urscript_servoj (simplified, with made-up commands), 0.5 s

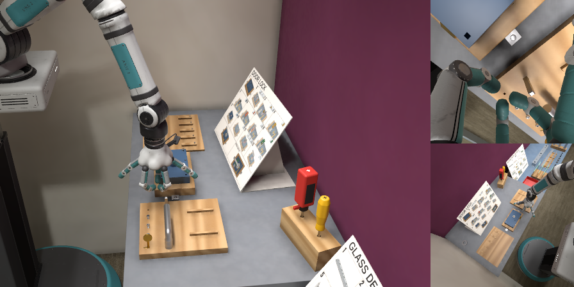R joints 29 46 112 1 22 68, 472 -226 896, 0 1 -100, -14 -99 -1, 19, tips 0 -18 133, 113 -37 129, 10 14 133, -10 14 133, -113 -36 129. Torso joints 826. Base. Camera 452 -1350 1713, 15 85 -51, 99 -16 2
servoj([0.5064, 0.8094, 1.9498, 0.0184, 0.3830, 1.1877])
rq_move(224)
set_thumb([0.000, -0.018, 0.133])
set_index([0.113, -0.037, 0.129])
set_middle([0.010, 0.014, 0.133])
set_ring([-0.010, 0.014, 0.133])
set_little([-0.113, -0.036, 0.129])
set_torso([0.826])
set_base([0.000, 0.000, 0.0000])

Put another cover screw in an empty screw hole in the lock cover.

servoj([0.6765, 0.9092, 1.8659, 0.0007, 0.3669, 1.0345])
set_thumb([0.000, -0.018, 0.132])
set_ring([-0.010, 0.015, 0.133])
